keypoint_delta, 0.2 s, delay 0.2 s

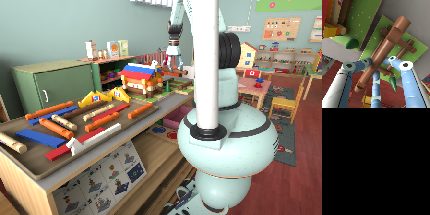R 78 238 1184, -1 100 0, 56 1 83, 29, tips 0 -19 148, 21 12 147, -21 12 147. Base. Camera 1197, 0 40 92, 100 -1 0

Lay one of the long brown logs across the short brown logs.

R503560502508500512492500488t500526486i489481492m511481492 B500500500
